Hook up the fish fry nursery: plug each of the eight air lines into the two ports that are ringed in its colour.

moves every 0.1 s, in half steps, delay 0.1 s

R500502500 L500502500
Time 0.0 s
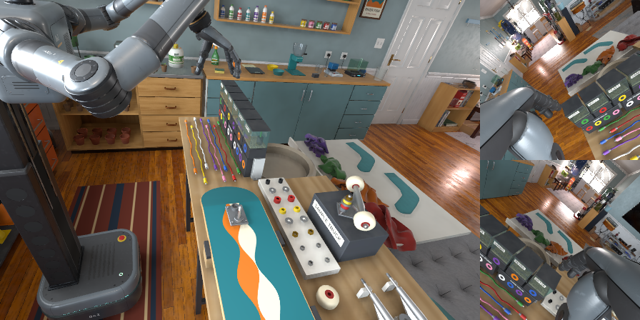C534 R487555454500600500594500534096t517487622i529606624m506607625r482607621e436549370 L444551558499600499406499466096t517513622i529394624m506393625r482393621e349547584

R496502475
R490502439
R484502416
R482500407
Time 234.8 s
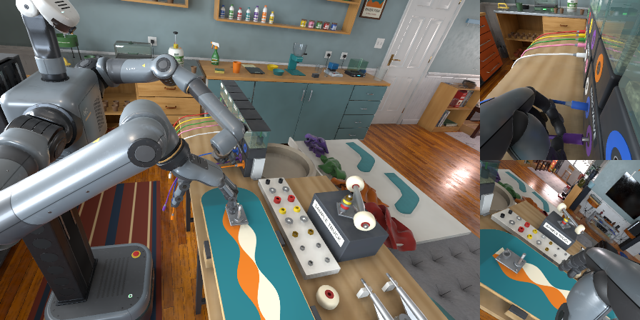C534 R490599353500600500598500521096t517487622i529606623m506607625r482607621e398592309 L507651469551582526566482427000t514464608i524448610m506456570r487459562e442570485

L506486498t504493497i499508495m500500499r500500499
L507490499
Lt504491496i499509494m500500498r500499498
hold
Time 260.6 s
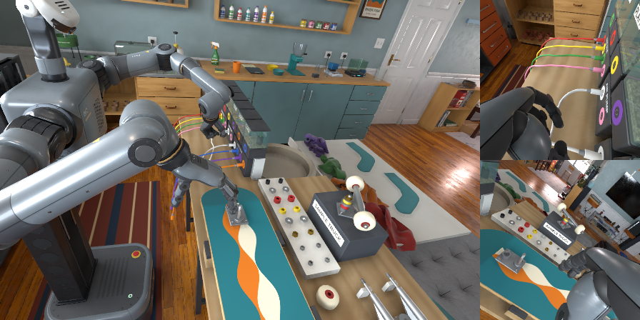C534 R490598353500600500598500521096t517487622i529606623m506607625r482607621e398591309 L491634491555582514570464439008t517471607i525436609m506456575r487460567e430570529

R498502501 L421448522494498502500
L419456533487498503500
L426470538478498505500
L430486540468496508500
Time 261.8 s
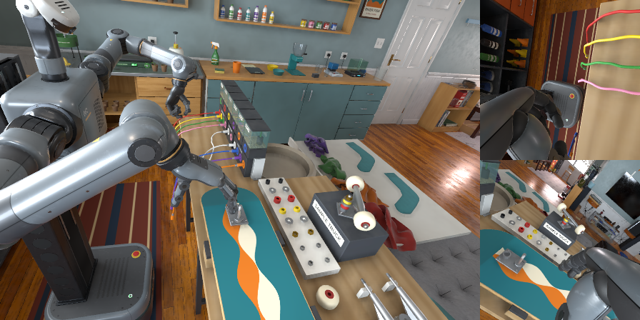C534 R490598353500600500598500521096t517487622i529606623m506607625r482607621e398591309 L448627510545574451580441485008t517471608i525436609m506456575r487460567e370567560

L443522535445496508500
L443524535445496508500
L444526532443498509500
L447526529445496508500
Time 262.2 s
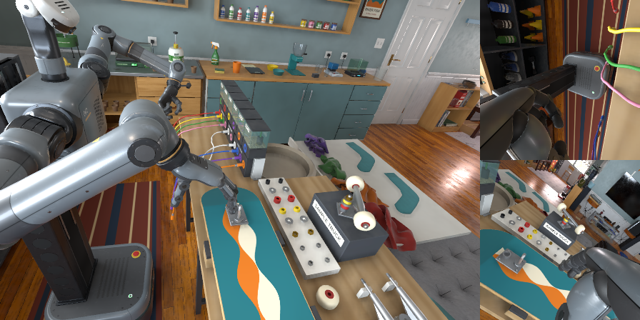C534 R490598353500600500598500521096t517487622i529606623m506607625r482607621e398591309 L438630516544555429583445509008t517471608i525436609m506456575r487460567e354565558

L450530527448492508500
L453536524451488509500
L458548518456482509500
L465560510462474513500
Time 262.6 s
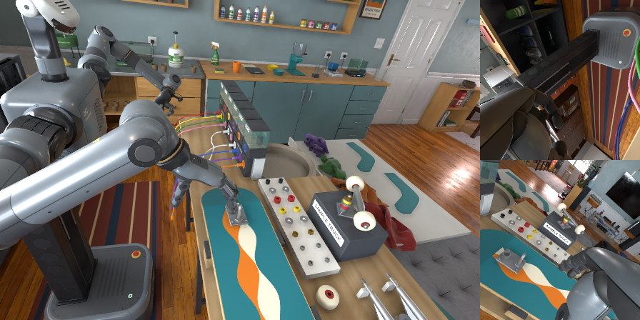C534 R490599353500600500598500521096t517487622i529606623m506607625r482607621e398591309 L426636523548523415584461538008t517471608i525437609m506456575r487460567e352566557

L472570504467466516500
L479578499471462518500
L481584495474458518500
L481586495475456520500
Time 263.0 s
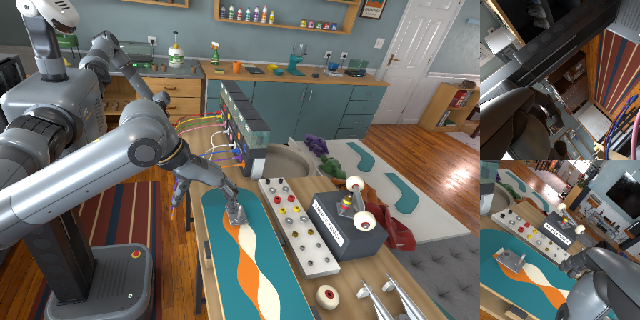C534 R490599353500600500598500521096t517487622i529606623m506607625r482607621e398591309 L421651524567510427574484566008t517471608i525437609m506456575r487460567e355571559

L483586495475456520500
L485586494475454520500e529538510
L485584494475454520500e530544509
L488582494475456520500e516558508
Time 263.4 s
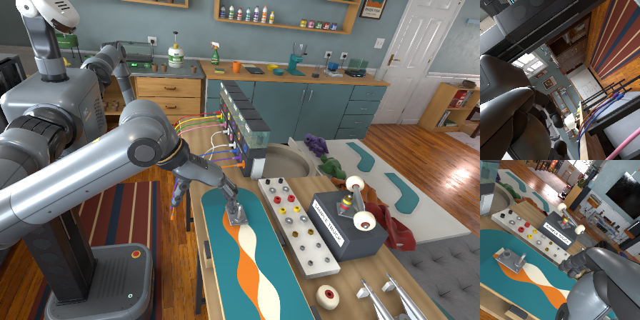C534 R490599353500600500598500521096t517487622i529606623m506607625r482607621e398591309 L418669524587509452548509587008t517471608i525437609m506456575r487460567e361580562

L485586494476456521500
L485582494478456520500
L488574494478458517500
L491562495481464515500
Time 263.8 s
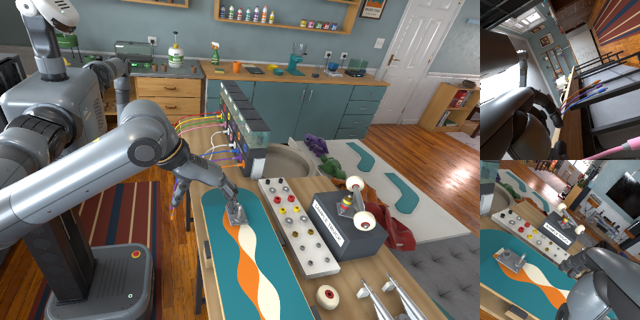C534 R490598353500600500598500521096t517487622i529606623m506607625r482607621e398591309 L415687524596517480515531594008t517471608i525437609m506456575r487460567e365595563

L495544497487476513500
L498528497492486509500
hold
L500506500500498500500
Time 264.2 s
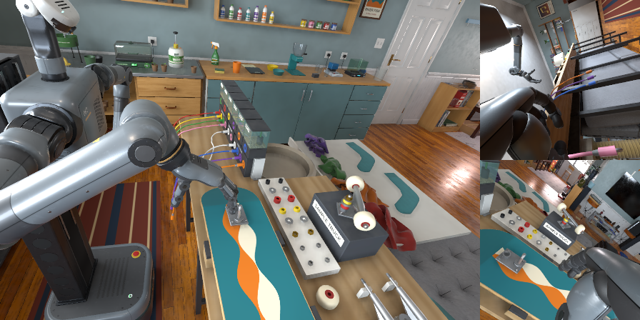C534 R490599353500600500598500521096t517487622i529606623m506607625r482607621e398591309 L414696523597523493497540592008t517471608i525437609m506456575r487460567e365605562

hold
L500502500
L503502500t500503500i500497500
L520514502
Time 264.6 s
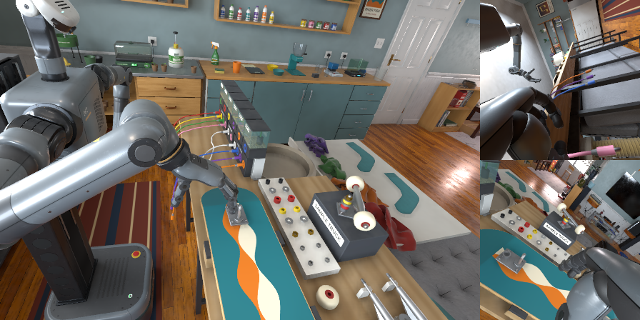C534 R490599353500600500598500521096t517487622i529606623m506607625r482607621e398591309 L414696524597523494496539592008t517471608i525436609m506456575r487460567e365605562

L538528506500498500500t500503500
L543530506
L539528505
L535524503500500500500e522516495
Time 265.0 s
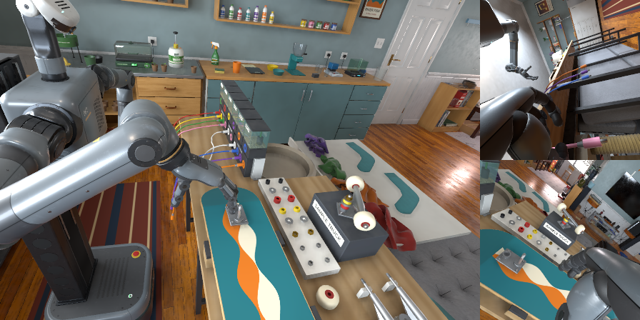C534 R490599353500600500598500521096t517487622i529606623m506607625r482607621e398591309 L420700524597523495496539592012t517474607i526434609m506456575r487460567e368609561

L534522501
L528516500
L521514501
L514510499
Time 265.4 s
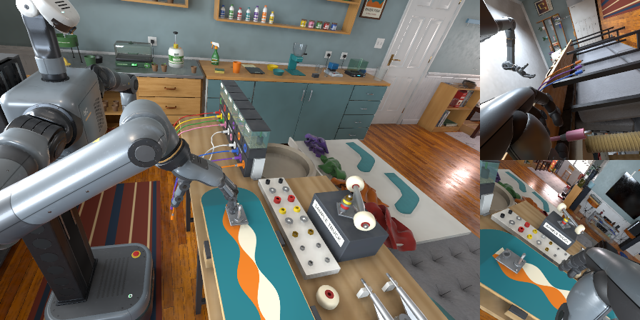C534 R490599353500600500598500521096t517487622i529606623m506607625r482607621e398591309 L428705525597523494496540592013t517474607i526434609m506456575r487460567e372614559

L509506498
L504504499
hold
hold
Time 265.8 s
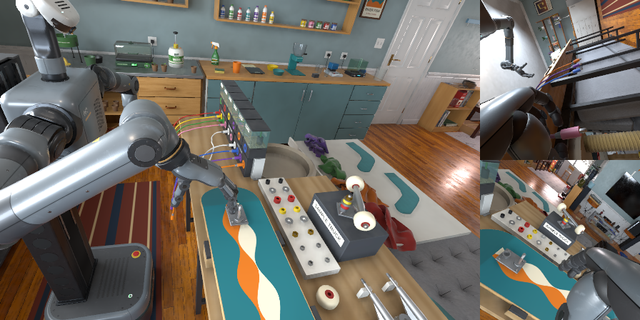C534 R490599353500600500598500521096t517487622i529606623m506607625r482607621e398591309 L430706524597523494496539592013t517474607i526434609m506456575r487460567e373615559

hold
hold
hold
hold
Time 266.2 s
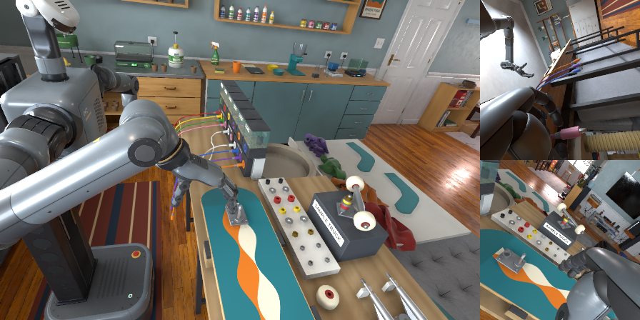C534 R490599353500600500598500521096t517487622i529606623m506607625r482607621e398591309 L430706525597523495496539592013t517474607i526434609m506456575r487460567e373615559

L498502501t500499500i500501500
L497502502t500495500i499505500
hold
L498502501i499505500
Li499505500
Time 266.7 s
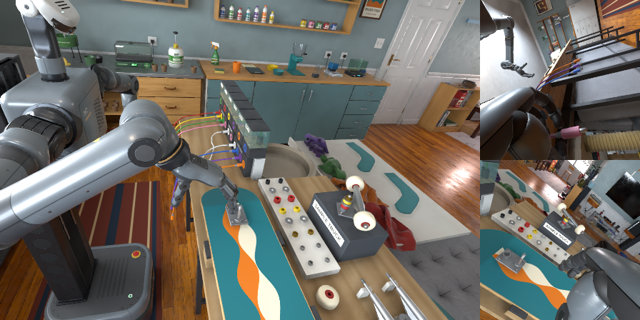C534 R490599353500600500598500521096t517487622i529606623m506607625r482607621e398591309 L430706525597523495496539592009t517471608i525436609m506456575r487460567e373615559

Lt500499500i499505500
Lt500499500i499505500
Lt500497500i499505500
Lt500496500i499505500
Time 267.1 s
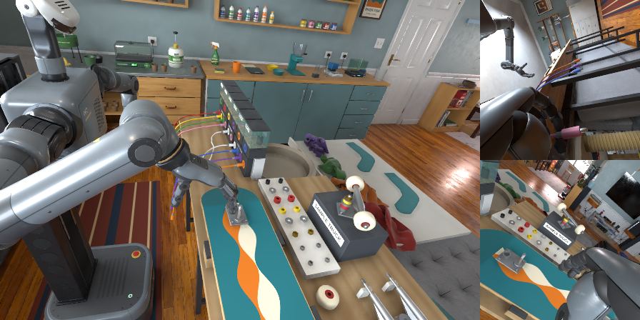C534 R490599353500600500598500521096t517487622i529606623m506607625r482607621e398591309 L429706525597523495496539592003t517469608i525443609m506456575r487460567e373615559

Lt500496500i499505500
Lt500500499i500501499
Lt501496497i500504496m500500498r500500499
Lt502490495i499510494m500500497r500500497
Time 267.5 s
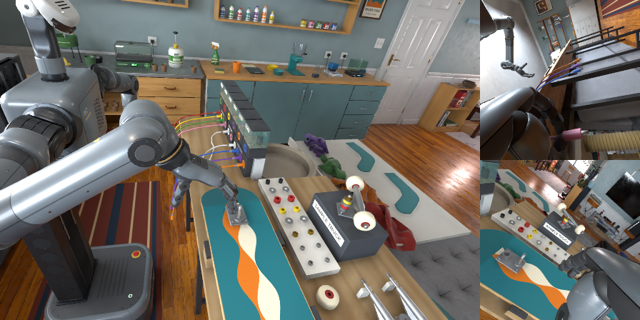C534 R490599353500600500598500521096t517487622i529606623m506607625r482607621e398591309 L429706525597523495496539592000t517467608i524447610m506456575r487460567e373615559

Lt502487494i499512493
Lt502488495m500500497r500500497
Lm500500497r500500497
Lm500500497r500500497
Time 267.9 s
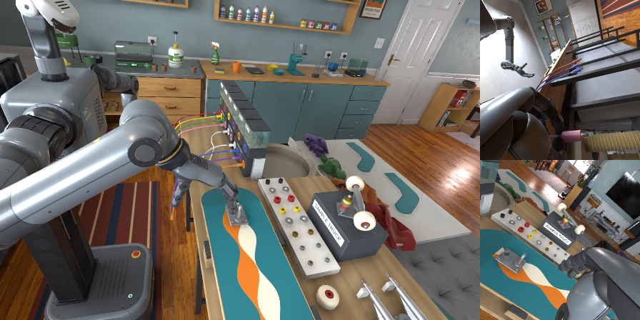C534 R490599353500600500598500521096t517487622i529606623m506607625r482607621e398591309 L429706525597523495496539592000t516465607i524449608m506456572r487460564e373615559

Lm500500497r500500497
L497498500m500500497r500500497
L489472496
L478444495502500499500t503488495m500500497r500499498
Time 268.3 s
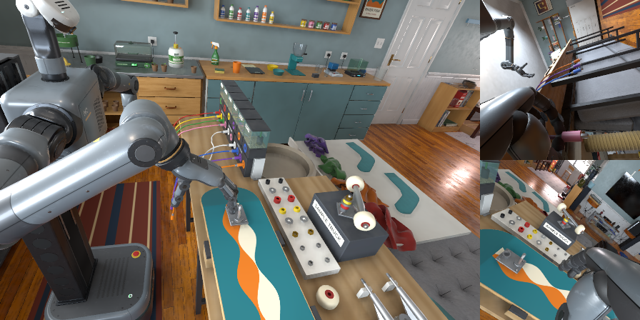C534 R490599353500600500598500521096t517487622i529606623m506607625r482607621e398591309 L429705525597523495496539592000t516465607i524449608m506456568r487460560e373615559

L473426496506508495500
L473420496509516493500
L479422499514524489500m500499498r500499499
L487428503517532486500
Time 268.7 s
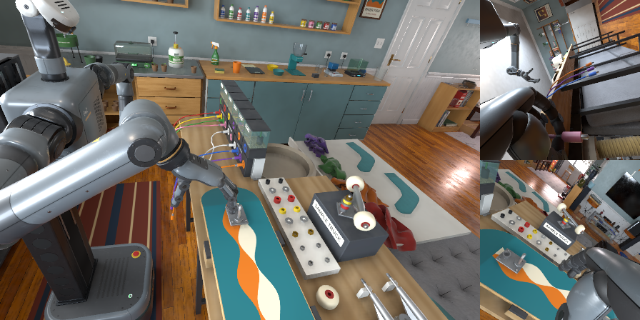C534 R490598353500600500598500521096t517487622i529606623m506607625r482607621e398591309 L424690523597521490502536593000t516465607i524449608m506456565r487459558e366600563

L495432507520540484500
L499436508524544481500
L500438510525544480500
L502438512525544480500
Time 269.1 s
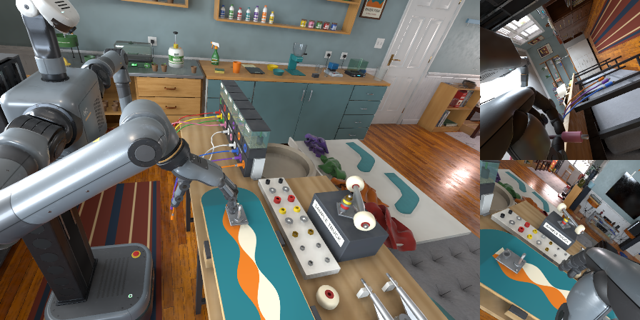C534 R490599353500600500598500521096t517487622i529606623m506607625r482607621e398591309 L422674523593513466531519593000t516465607i524449608m506455563r487458557e361586563

L503438510525546480500
L503438508525546480500
L503438508525546480500
L505438509526544482500
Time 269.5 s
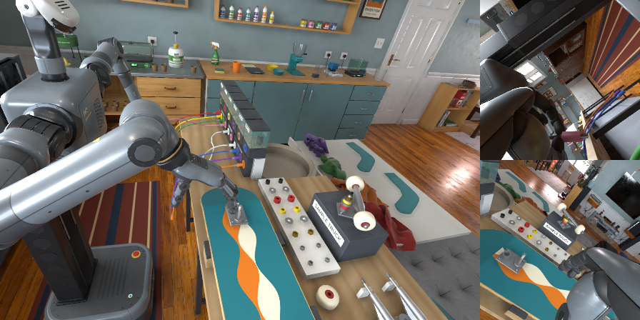C534 R490599353500600500598500521096t517487622i529606623m506607625r482607621e398591309 L422659524579509439561495579000t516465607i524449608m506455563r487458557e358576561

L508438507528544480500
L511438504529542482500
L516444500533536484500
L520450497537530486500
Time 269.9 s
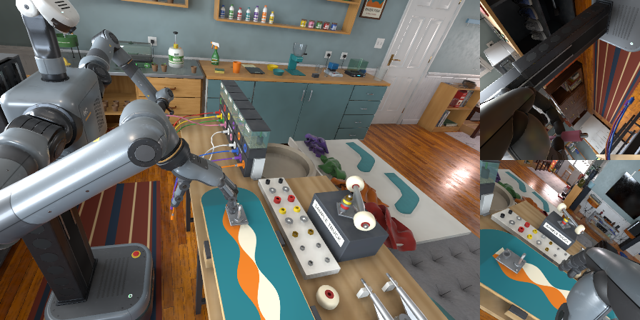C534 R490599353500600500598500521096t517487622i529606623m506607625r482607621e398591309 L423645525557515419581471551000t516465607i524449609m506455563r487458557e354569559

L528458490540522486500
L534464485546516487500
L540468483550512486500e483488491
L542470482551510487500e489496496
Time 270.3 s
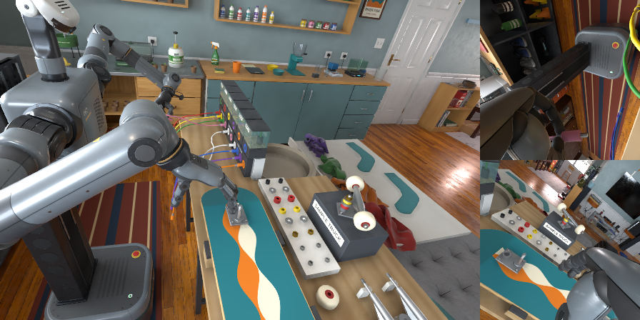C534 R490599353500600500598500521096t517487622i529606623m506607625r482607621e398591309 L428636523544535418583450523000t516465607i524449609m506455563r487458557e351564557

L542472479551508487500
L544474478551508487500
L543474476551508487500
L543474476553508486500
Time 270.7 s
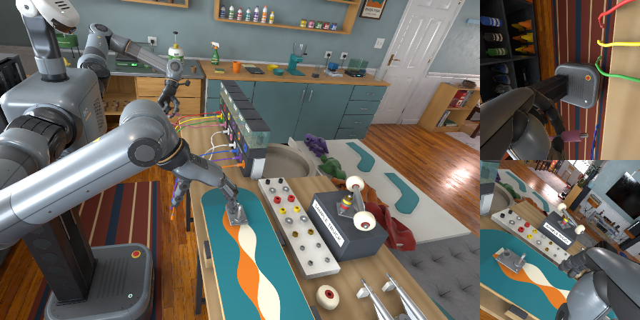C534 R490598353500600500598500521096t517487622i529606623m506607625r482607621e398591309 L437630519544561433578438495000t516465607i524449609m506455563r487458557e352564557

L541474478553508486500
L541474478551508487500
L543476476551508487500
L543476476553508486500
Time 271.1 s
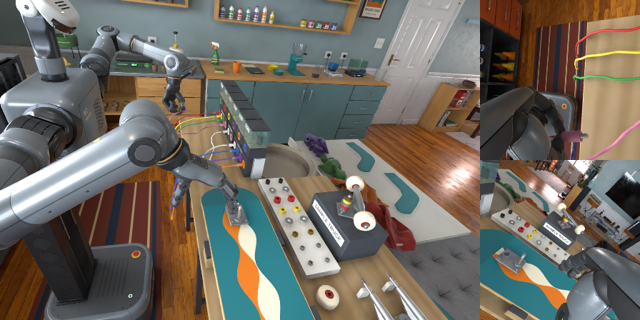C534 R490598353500600500598500521096t517487622i529606623m506607625r482607621e398591309 L445626516547576455571437469000t516465607i524449608m506455563r487458557e362565559

L543480476551506487500
L543486476550506489500
L544498478545506490500e602498480
L546512481542506492500
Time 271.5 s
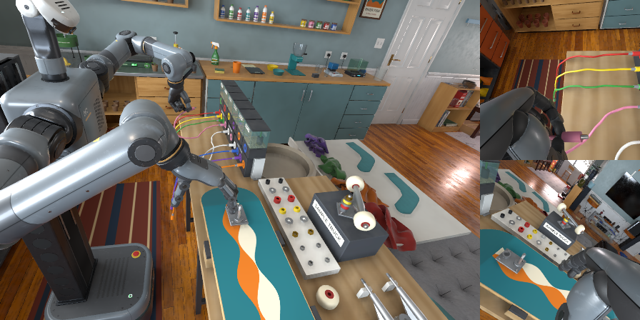C534 R490598353500600500598500521096t517487622i529606623m506607625r482607621e398591309 L455621511553583483563448442000t516464607i524449608m506455563r487458557e383567559

L549530484536504497500
L550548486530502502500
L553560486525500503500e585506456
L553566489522500505500e577496449
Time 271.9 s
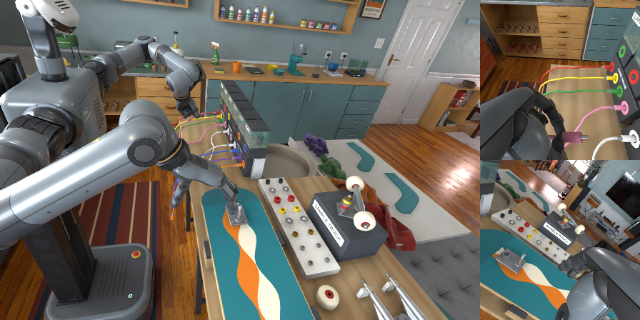C534 R490599353500600500598500521096t517487622i529606623m506607625r482607621e398591309 L467626508556583508558468425000t515464607i524449608m506455563r487458557e405569552

L552568492521500507500e572498446
L551568493518500504500e563514450
L547566496515500503500e552524456
L543562499511500504500
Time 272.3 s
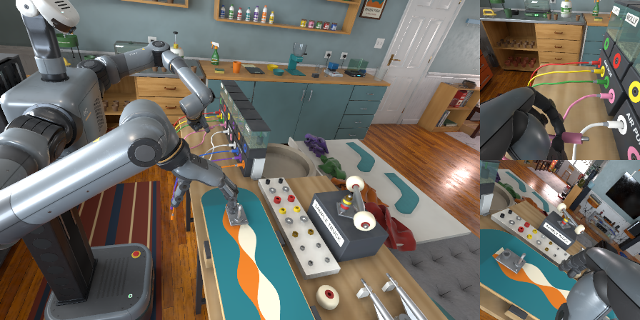C534 R490599353500600500598500521096t517487622i529606623m506607625r482607621e398591309 L478640506553582522559482421000t515464607i524449608m506455563r487458557e421571540

L535552503506500501500
L527540504
L517528505499498498500
L511518504
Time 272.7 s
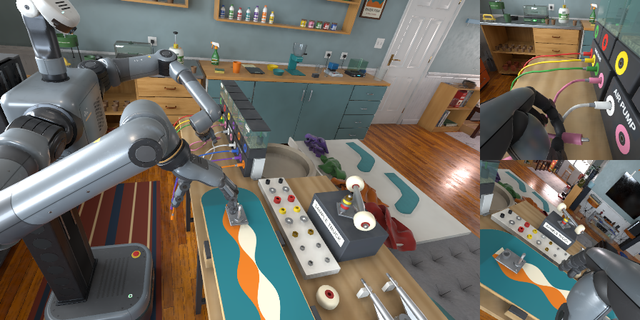C534 R490599353500600500598500521096t517487622i529606623m506607625r482607621e398591309 L486652507552581526560488421000t515464607i524449608m506455563r487458557e428577534

hold
hold
hold
L519502508493494498500
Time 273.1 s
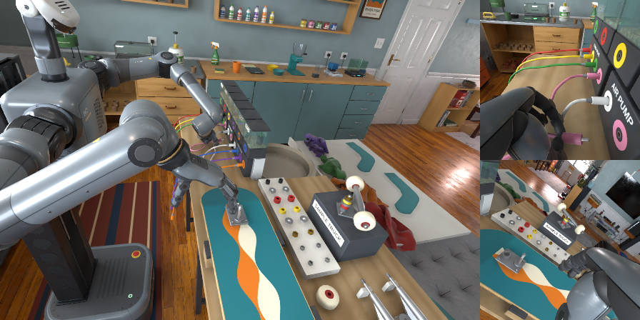C534 R490599353500600500598500521096t517487622i529606623m506607625r482607621e398591309 L488654507552581526560487421000t515464607i524449608m506455563r487458557e429578533

L536502517489486496500
L536502517490486497500
L527504512493492498500
L518502506496496498500
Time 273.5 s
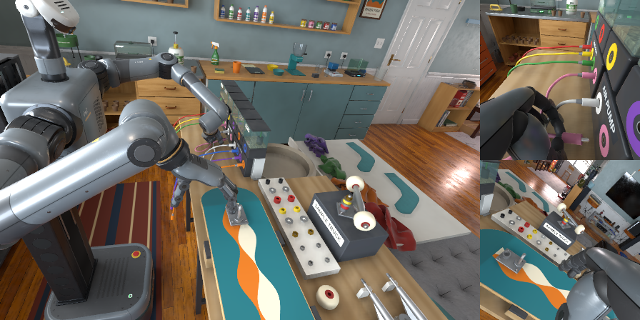C534 R490598353500600500598500521096t517487622i529606623m506607625r482607621e398591309 L493654509551582526566482427000t515464607i524449608m506455563r487458557e429580533

L512502503
L511502504
L511502504
L507496502
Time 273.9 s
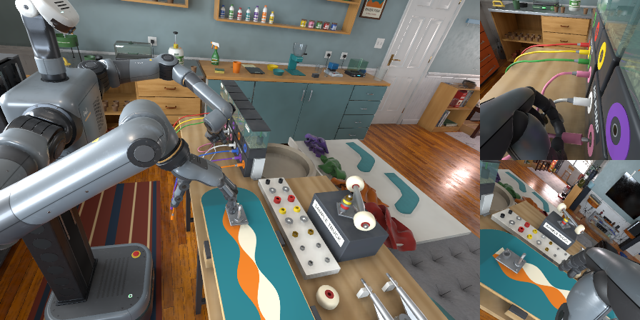C534 R490598353500600500598500521096t517487622i529606623m506607625r482607621e398591309 L496654510551582525567480429000t515464607i524449609m506455563r487458557e430580532

L506488501
L506484501
L504486499
L506488498
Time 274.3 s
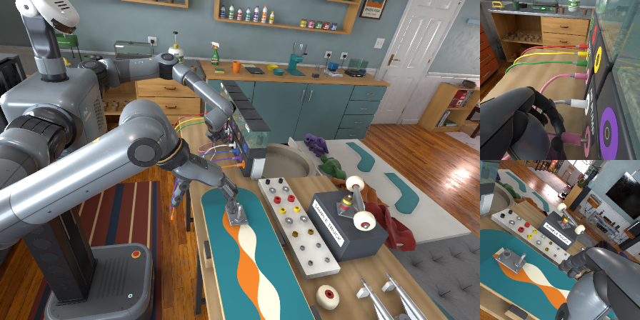C534 R490598353500600500598500521096t517487622i529606623m506607625r482607621e398591309 L497652510551582525567480429000t514464607i524448609m506455563r487458557e430579532

L506492498
hold
L507500499
hold
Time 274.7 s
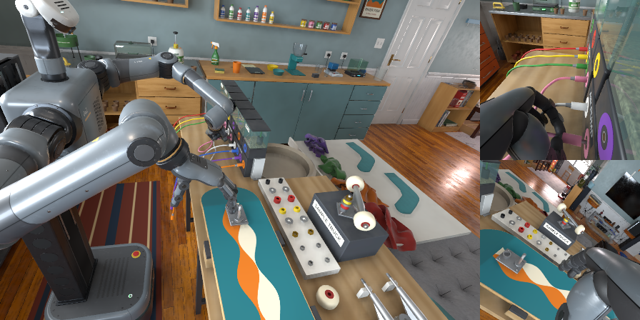C534 R490598353500600500598500521096t517487622i529606623m506607625r482607621e398591309 L497650510551582525567480429000t514463607i524448609m506455563r487458557e430579532

hold
L509496498
L513494497
L520496497
